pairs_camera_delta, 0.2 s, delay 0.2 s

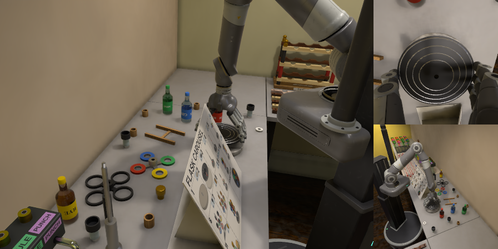R 140 29 1222, -1 88 47, 95 15 -27, 152, tips 0 -97 173, 30 94 176, 0 98 174, -30 94 175. Base. Camera 660, 3 -88 -47

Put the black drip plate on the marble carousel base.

position x=+0 y=+2 z=+1 rotation rx=+0.0 ry=+0.0 rz=+0.1 thumb thumb_x=+0 thumb_y=+21 thumb_z=+8 index index_x=+0 index_y=-9 index_z=+3 middle middle_x=+0 middle_y=-15 middle_z=+6 ring ring_x=+0 ring_y=-10 ring_z=+4 | base forward=+0 left=+0 turn_left=+0.0
